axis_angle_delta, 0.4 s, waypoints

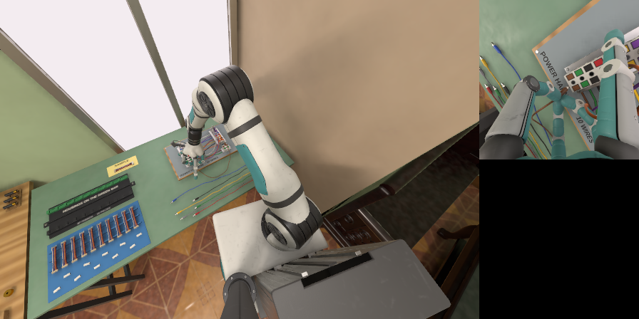R 511 274 52, -22 28 -93, 28 -90 -34, 1, tips 0 -9 132, 100 -32 140, 6 7 131, -6 5 132, -89 -29 145. Base. Camera 8 168 832, 50 -16 -85, -29 -96 0

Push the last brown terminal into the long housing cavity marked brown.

position: 1.2 0.0 0.4; gripper: 0.0; thumb: 0.0 0.3 -0.2; index: 0.2 -0.1 -0.1; middle: -0.2 -0.1 -0.1; ring: 0.4 -0.3 -0.2; little: -0.3 -0.1 -0.2
base: 0.0 0.0 0.0
